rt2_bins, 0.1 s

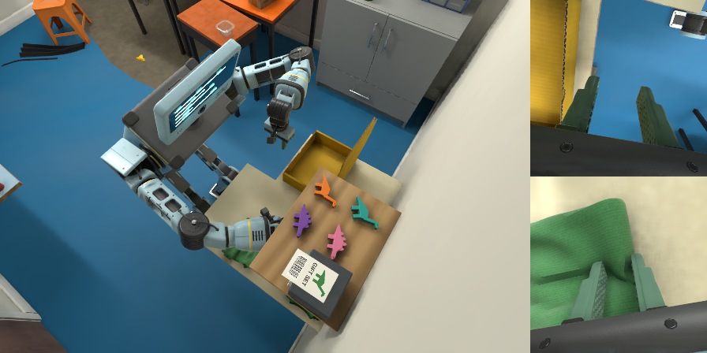R 535 -117 781, -59 -8 -81, -4 100 -7, 27. L 406 198 902, 0 0 -100, -100 0 0, 40. Base. Camera 801 -372 1936, -30 35 -89, 80 60 -3

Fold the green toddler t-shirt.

0 128 127 128 127 128 128 198 128 128 128 128 128 128 162 128 128 128
